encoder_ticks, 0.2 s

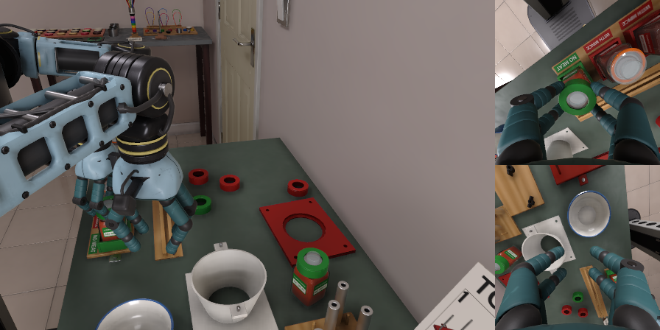R joints 121 74 -108 127 104 -94 -110, 374 -271 189, 0 1 -100, -95 31 0, 35, tips 19 -26 131, 19 25 131, -19 25 131, -19 -25 131. L joints 82 8 -87 116 -97 95 164, 280 -53 101, 0 1 -100, 55 83 1, 34, tips 19 25 130, 19 -25 131, -19 -25 131, -19 26 131. Torso joints 649. Base. Camera 396 -683 538, 22 83 -51, 97 -25 2
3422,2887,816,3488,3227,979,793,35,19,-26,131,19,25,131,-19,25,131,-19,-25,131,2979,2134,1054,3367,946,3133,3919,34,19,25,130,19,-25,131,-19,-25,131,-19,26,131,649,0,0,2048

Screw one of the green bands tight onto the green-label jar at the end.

3422,2887,816,3488,3227,979,793,36,19,-26,131,19,26,131,-19,25,131,-19,-24,131,2991,2135,1041,3369,950,3117,3563,19,18,7,124,19,5,118,-18,6,117,-18,-5,118,649,0,0,2048
